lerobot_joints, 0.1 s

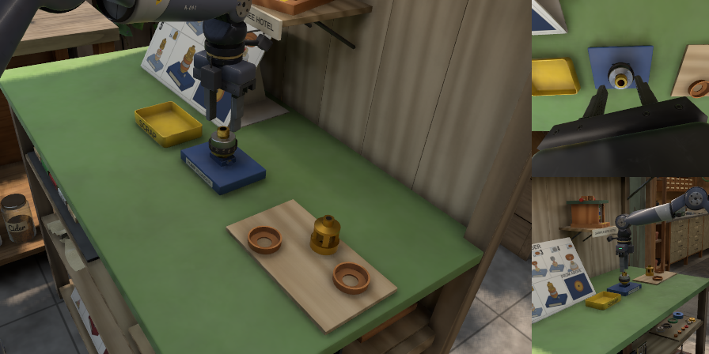R joints -4 57 46 0 77 2, 670 46 976, 0 0 -100, 4 -100 0, 51. Torso joints 523. Base. Camera 63 -524 1436, 65 49 -58, 64 -77 7
{"j1.pos": -4.3, "j2.pos": 56.8, "j3.pos": 45.7, "j4.pos": 0.1, "j5.pos": 77.1, "j6.pos": 2.1, "grip.pos": 46, "t1.pos": 523.5, "forward.pos": 0.0, "left.pos": 0.0, "turn_left.pos": 0.0}

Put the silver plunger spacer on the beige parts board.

{"j1.pos": -4.3, "j2.pos": 57.1, "j3.pos": 46.5, "j4.pos": 0.1, "j5.pos": 76.1, "j6.pos": 2.1, "grip.pos": 46, "t1.pos": 523.4, "forward.pos": -0.1, "left.pos": 0.2, "turn_left.pos": 0.0}
